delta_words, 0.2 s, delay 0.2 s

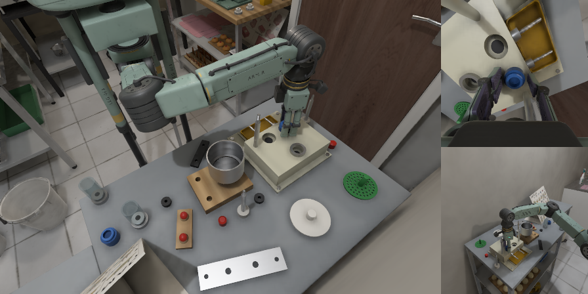R 168 528 496, 1 100 0, -7 0 100, 50. Base. Camera 609, -4 78 62, 100 6 0

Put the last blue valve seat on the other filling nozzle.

R left 5 up 58 near 1 cw 4
